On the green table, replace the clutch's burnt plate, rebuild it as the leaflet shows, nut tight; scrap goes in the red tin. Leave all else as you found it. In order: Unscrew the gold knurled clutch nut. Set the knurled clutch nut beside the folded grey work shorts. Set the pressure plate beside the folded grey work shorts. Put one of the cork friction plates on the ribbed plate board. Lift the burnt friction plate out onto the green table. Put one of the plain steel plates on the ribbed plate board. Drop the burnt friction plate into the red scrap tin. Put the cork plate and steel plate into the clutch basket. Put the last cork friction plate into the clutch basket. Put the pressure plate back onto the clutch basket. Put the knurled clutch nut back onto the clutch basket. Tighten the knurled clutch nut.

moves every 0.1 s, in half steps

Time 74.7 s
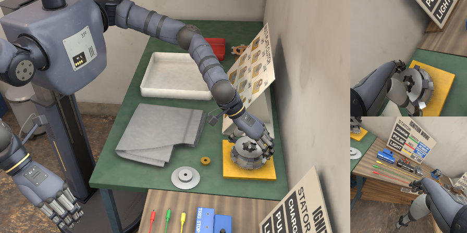C541 R424663359500600500588500452096t515488623i521606624m504606625r487607622l472604602e356557399 L552697436507599508418502557096t515520619i521383617m504384620r488388619l472393601e504640523

L499470502
L491474508500498500500
L479482517500496500500
L465488528500494500500
L451492540500492500500e512496546
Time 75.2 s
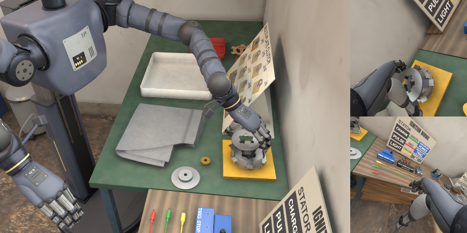C541 R424663359500600500588500452096t515488623i521606624m504606625r487607622l472604602e356557399 L547691439507599508417502555096t515520619i521383617m504384620r488388619l472393601e506638528

L436494552500490500500e512498556
L424496560502488501500e510502559
L417500567502486501500e506506556
L414502570502486501500e503508554
L424502577500484503500e501508557
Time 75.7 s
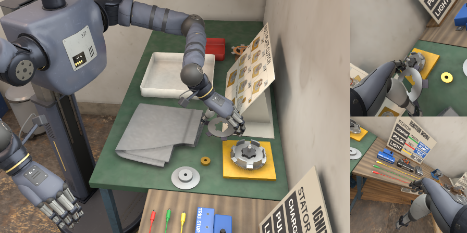C541 R424663359500600500588500452096t515488623i521606624m504606625r487607622l472604602e356557399 L527690455507599508411502546096t515520619i521383617m504384620r488388619l472393601e508639544

L439500587500480503500e500506561
L462500600502476501500e498502570
L481502608502474501500t499496501i500502501m500504502
L499502611500472503500
L510502613500472503500
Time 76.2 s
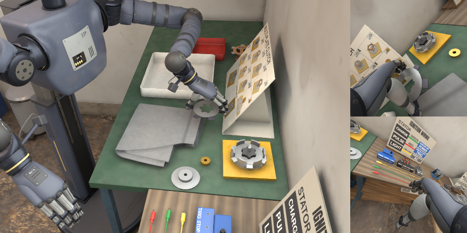C541 R424663359500600500588500452096t515488623i521606624m504606625r487607622l472604602e356557399 L518690481504600508403502525096t515519619i521383617m504384620r488388619l472393600e507640563

L516500612502472501500e480486589
L516500612502472501500e475482590
L516500612500472500500e468482589
L514500611500472500500e463480588
L514498611502472501500
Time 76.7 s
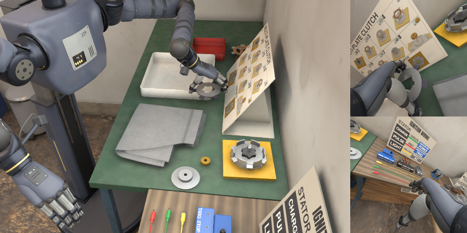C541 R424663359500600500588500452096t515488623i521606624m504606625r487607622l472604602e356557399 L522691511502600508400502499096t515519619i521383617m504384620r488388619l472393600e499636588

L514500611502472501500
L516500612500472500500
L516498612500472500500
L514498611502470501500
L514500611502472501500
